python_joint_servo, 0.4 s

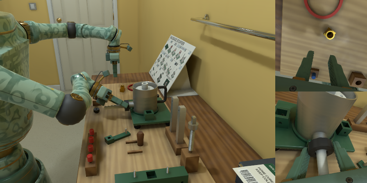R joints 71 3 -93 96 52 -139 -60, 540 2 69, 84 -27 -47, 0 -87 50, 47. L joints 95 55 -86 99 121 -109 -101, 520 300 113, -1 0 -100, -1 -100 0, 30. Torso joints 251. Base. Camera 472 -818 485, 14 91 -39, 99 -15 -1
right.servo_j([1.236, 0.059, -1.628, 1.679, 0.908, -2.425, -1.039])
right.gripper.move(0.047)
left.servo_j([1.660, 0.956, -1.505, 1.731, 2.114, -1.895, -1.771])
left.gripper.move(0.030)
torso.move(0.251)
base.move(0.000, 0.000, 0.000)

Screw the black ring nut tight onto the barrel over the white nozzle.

right.servo_j([1.257, 0.319, -1.606, 1.931, 0.607, -1.807, -0.808])
right.gripper.move(0.044)
left.servo_j([1.659, 0.956, -1.505, 1.730, 2.114, -1.895, -1.772])
